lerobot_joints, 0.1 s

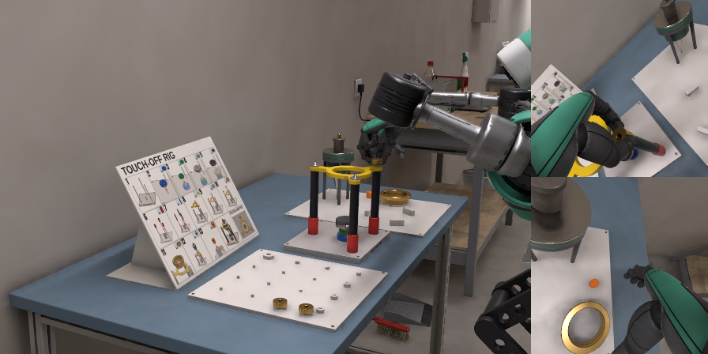R joints 112 66 -103 77 -98 78 -134, 562 -454 122, -27 18 -94, 78 -53 -33, 96, tips 15 -25 116, 21 119 116, 4 120 117, -12 120 114, -28 115 94. L joints 121 15 -95 103 74 -82 84, 476 -82 213, 0 1 -100, -100 10 0, 16, tips 25 -32 123, 16 -63 124, 5 -63 124, -10 -43 56, -22 -42 51. Torso joints 223. Base. Camera -88 1592 587, 46 -86 -24, -88 -47 1
{"right_j1.pos": 111.9, "right_j2.pos": 65.8, "right_j3.pos": -103.2, "right_j4.pos": 77.0, "right_j5.pos": -97.5, "right_j6.pos": 77.7, "right_j7.pos": -133.8, "right_grip.pos": 100, "right_thumb_x.pos": 15.2, "right_thumb_y.pos": -24.9, "right_thumb_z.pos": 115.6, "right_index_x.pos": 21.4, "right_index_y.pos": 118.9, "right_index_z.pos": 116.0, "right_middle_x.pos": 3.7, "right_middle_y.pos": 119.5, "right_middle_z.pos": 117.2, "right_ring_x.pos": -12.4, "right_ring_y.pos": 119.5, "right_ring_z.pos": 113.7, "right_little_x.pos": -28.0, "right_little_y.pos": 114.7, "right_little_z.pos": 94.5, "left_j1.pos": 120.8, "left_j2.pos": 15.1, "left_j3.pos": -94.9, "left_j4.pos": 102.7, "left_j5.pos": 74.1, "left_j6.pos": -81.7, "left_j7.pos": 84.1, "left_grip.pos": 16, "left_thumb_x.pos": 25.1, "left_thumb_y.pos": -32.3, "left_thumb_z.pos": 122.8, "left_index_x.pos": 15.8, "left_index_y.pos": -63.0, "left_index_z.pos": 124.1, "left_middle_x.pos": 5.0, "left_middle_y.pos": -62.7, "left_middle_z.pos": 124.2, "left_ring_x.pos": -9.9, "left_ring_y.pos": -43.0, "left_ring_z.pos": 56.0, "left_little_x.pos": -21.7, "left_little_y.pos": -41.6, "left_little_z.pos": 50.9, "t1.pos": 222.6, "forward.pos": 0.0, "left.pos": 0.0, "turn_left.pos": 0.0}

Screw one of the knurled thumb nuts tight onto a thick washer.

{"right_j1.pos": 111.7, "right_j2.pos": 65.9, "right_j3.pos": -103.4, "right_j4.pos": 77.7, "right_j5.pos": -97.8, "right_j6.pos": 77.5, "right_j7.pos": -133.1, "right_grip.pos": 100, "right_thumb_x.pos": 14.8, "right_thumb_y.pos": -25.4, "right_thumb_z.pos": 115.3, "right_index_x.pos": 21.3, "right_index_y.pos": 118.9, "right_index_z.pos": 116.0, "right_middle_x.pos": 3.8, "right_middle_y.pos": 119.3, "right_middle_z.pos": 117.6, "right_ring_x.pos": -12.4, "right_ring_y.pos": 119.6, "right_ring_z.pos": 113.6, "right_little_x.pos": -28.7, "right_little_y.pos": 115.9, "right_little_z.pos": 93.5, "left_j1.pos": 119.8, "left_j2.pos": 18.5, "left_j3.pos": -94.9, "left_j4.pos": 105.1, "left_j5.pos": 73.9, "left_j6.pos": -77.0, "left_j7.pos": 77.1, "left_grip.pos": 0, "left_thumb_x.pos": 13.2, "left_thumb_y.pos": -71.8, "left_thumb_z.pos": 100.9, "left_index_x.pos": 19.7, "left_index_y.pos": -39.2, "left_index_z.pos": 113.9, "left_middle_x.pos": 5.4, "left_middle_y.pos": -41.9, "left_middle_z.pos": 113.1, "left_ring_x.pos": -10.1, "left_ring_y.pos": -43.2, "left_ring_z.pos": 55.8, "left_little_x.pos": -21.3, "left_little_y.pos": -41.6, "left_little_z.pos": 50.8, "t1.pos": 225.9, "forward.pos": 0.0, "left.pos": 0.0, "turn_left.pos": -0.1}
